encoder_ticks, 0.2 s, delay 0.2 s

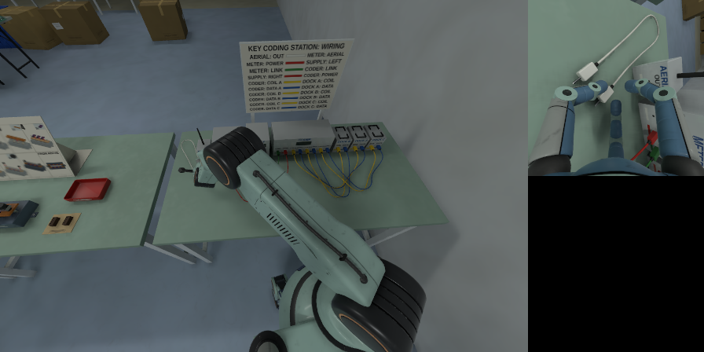R joints -36 63 82 44 -23 29, 620 403 39, 71 23 -66, 58 -72 37, 29, tips 0 -23 146, 20 12 146, -19 11 146. Torso joints 307. Base. Head -11 56. Camera 39 196 767, 54 -11 -83, -19 -98 0
1636,2768,2976,2545,1790,2373,29,0,-23,146,20,12,146,-19,11,146,307,0,0,2048,1920,2689

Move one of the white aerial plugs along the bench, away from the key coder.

1639,2796,2954,2526,1785,2391,30,0,-22,146,20,12,146,-20,11,146,307,0,0,2048,1920,2689
